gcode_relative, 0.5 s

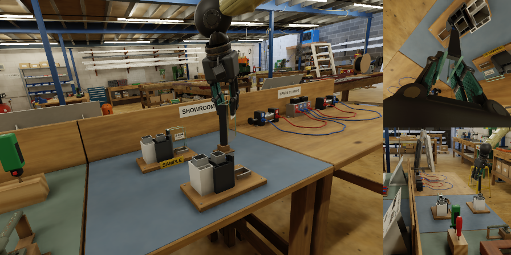R 761 -265 250, 16 -29 -95, 88 47 0, 28. Camera 348 118 350, 82 -50 -27, -54 -83 -9

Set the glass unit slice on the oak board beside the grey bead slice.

G91 G1 X-11.3 Y-40.6 Z-19.4 A-0.1 B0.1 C-19.6 S0.0
